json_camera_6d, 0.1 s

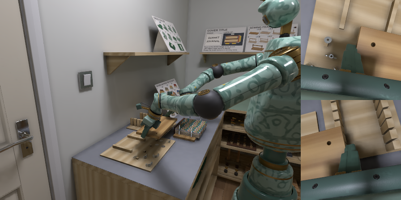R 102 109 1174, -52 69 50, 48 -25 84, 0. L -34 178 916, -40 83 39, 44 -20 88, 0. Base. Camera 507, 0 -97 -25
{"right": {"position": [0.102, 0.109, 1.174], "rotation": [-0.707, -0.678, 0.199, 0.480, -0.253, 0.840], "gripper": 0.000}, "left": {"position": [-0.034, 0.178, 0.916], "rotation": [-0.806, -0.519, 0.283, 0.439, -0.204, 0.875], "gripper": 0.000}, "base": [0.000, 0.000, 0.000]}

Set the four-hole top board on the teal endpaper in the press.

{"right": {"position": [0.099, 0.109, 1.162], "rotation": [-0.709, -0.677, 0.197, 0.460, -0.232, 0.857], "gripper": 0.000}, "left": {"position": [-0.026, 0.173, 0.928], "rotation": [-0.803, -0.523, 0.284, 0.455, -0.231, 0.860], "gripper": 0.000}, "base": [-0.025, -0.041, 0.000]}
